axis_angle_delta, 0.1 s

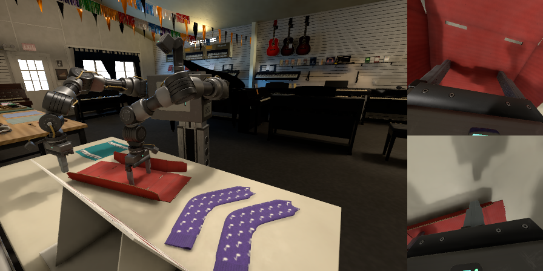R 653 -239 882, 0 0 -100, -8 -100 0, 0. L 500 25 817, 0 0 -100, 100 4 0, 108. Base. Camera 1098 591 1254, -88 -37 -30, -38 92 -2

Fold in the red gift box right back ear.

right position: 0.0 -0.3 -1.3; rotation: 0.00 0.02 1.00 4.4; gripper: 0.0
left position: 0.0 0.0 -0.5; rotation: 0.80 -0.37 0.48 0.1
base: 0.0 0.0 0.0
